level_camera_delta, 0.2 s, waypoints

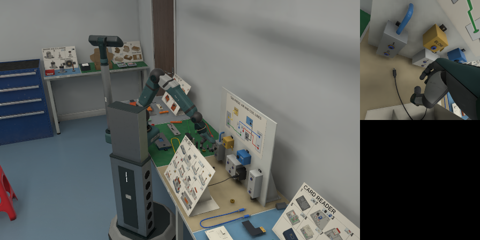R 168 1051 1690, -20 97 -11, 95 17 -25, 13, tips 17 27 106, 18 67 108, 6 44 74. Base. Camera 2063, 0 44 90, 100 0 0

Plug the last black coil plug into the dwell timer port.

R507528537509519486501t500499500i500500500m500500500 B500500500
